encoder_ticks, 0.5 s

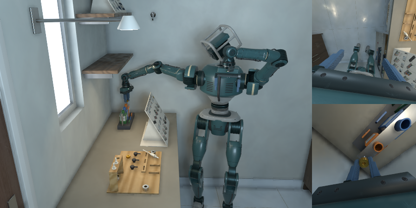R joints 73 119 -113 46 -56 71 -156, -55 -793 952, 0 1 -100, 97 -26 0, 26. L joints 134 22 -103 88 -50 97 -116, 411 68 1261, 0 0 -100, 0 -100 0, 110. Torso joints 445. Base. Camera 1886 167 1683, -89 -32 -34, -33 94 -1
2883,3404,759,2568,1408,2852,272,26,3569,2298,881,3047,1477,3149,726,110,445,0,0,2048

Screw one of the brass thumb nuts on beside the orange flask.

2906,3396,729,2563,1411,2838,270,0,3569,2298,881,3047,1477,3149,726,110,445,0,0,2048
